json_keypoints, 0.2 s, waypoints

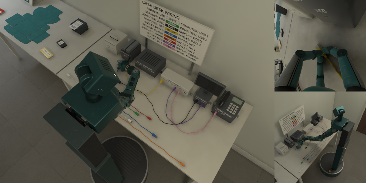R 543 407 17, 15 73 -66, -13 -65 -75, 4, tips 0 -2 145, 13 7 151, -13 7 151. Base. Camera -162 -403 1292, 40 35 -85, 63 -77 -3
{"arm": {"points": [525.6, 319.3, 96.8, 544.7, 415.2, 26.2, 541.7, 399.7, 8.4], "thumb": [0.0, -1.6, 144.6], "index": [12.6, 7.3, 150.6], "middle": [-12.5, 7.2, 150.6]}, "base": [0.0, 0.0, 0.000]}

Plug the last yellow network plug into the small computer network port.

{"arm": {"points": [525.5, 320.1, 106.1, 544.3, 415.9, 35.3, 541.2, 399.9, 17.1], "thumb": [0.0, 1.4, 142.6], "index": [-13.4, -6.7, 131.6], "middle": [13.5, -5.8, 131.5]}}
